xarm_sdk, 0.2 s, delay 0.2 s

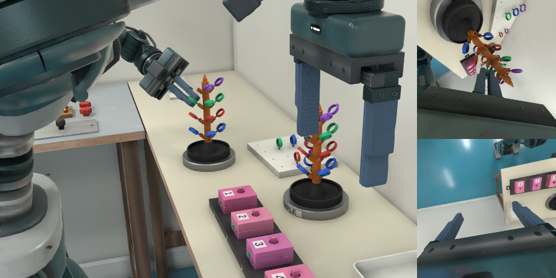R 315 -362 324, 0 0 -100, 0 100 0, 110. L 350 353 154, 47 -75 -47, 68 -3 73, 7. Base. Camera 88 -767 515, 24 90 -37, 96 -27 -5
right.set_servo_cartesian([314.8, -362.4, 323.9, 180.0, 0.0, -179.9])
right.set_gripper_position(850)
left.set_servo_cartesian([349.8, 353.3, 154.0, 122.6, 29.7, 49.4])
left.set_gripper_position(52)
base.move(0.0, 0.0, 0.0)

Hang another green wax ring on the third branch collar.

right.set_servo_cartesian([314.9, -362.4, 323.9, 180.0, 0.0, -179.9])
left.set_servo_cartesian([350.7, 353.0, 153.0, 122.7, 29.7, 49.5])
left.set_gripper_position(129)
base.move(0.0, 0.1, 0.0)
